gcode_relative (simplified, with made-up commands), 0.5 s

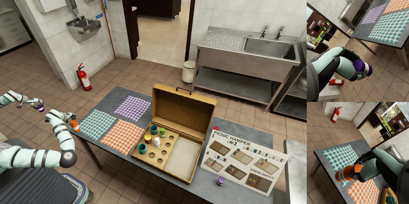R 422 -187 1047, 0 0 -100, 95 31 0, 24, tips 13 20 104, 17 55 105, 4 58 105. L 420 193 1033, 0 0 -100, -96 30 0, 29, tips 9 -18 104, 19 -59 105, 4 -61 105. Base. Camera 65 -1088 1944, 62 36 -70, 47 -88 -5

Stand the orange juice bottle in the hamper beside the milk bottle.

T1 G91 G1 X-0.2 Y2.2 Z0.5 A0.0 B0.0 C0.0 S8.6
T2 G91 G1 X-0.2 Y2.1 Z-0.3 A0.0 B0.0 C0.0 S14.5
T2 M100 (thumb) 1.8 -0.5 0.6
M100 (base) 0.8 -15.1 1.3
